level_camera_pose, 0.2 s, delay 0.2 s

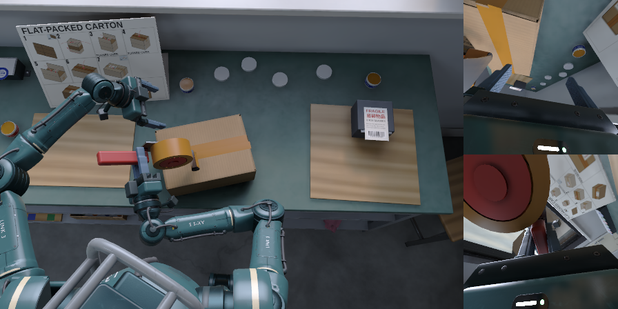R -246 971 310, -24 0 97, -56 82 -14, 22. L -218 1040 477, 55 83 13, -23 0 97, 110. Base. Camera 1265, 0 95 30, 100 0 0
R438743328476500597444582486022 L445760369555583513477500597110 B500500500

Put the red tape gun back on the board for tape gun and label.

R439742328476500597445582487000 L446760369 B497445522
